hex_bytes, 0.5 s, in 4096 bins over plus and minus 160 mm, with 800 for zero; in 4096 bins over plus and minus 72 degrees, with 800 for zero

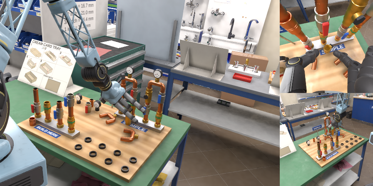R -24 586 1077, 47 77 42, 67 0 -74, 45, tips 0 -35 176, 30 125 157, 0 33 178, -30 125 157. Base. Camera 718, 4 42 90, 100 -9 0

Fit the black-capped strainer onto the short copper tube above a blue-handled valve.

80080F8BA800800800B47800800800800800800800800800800800800800800800
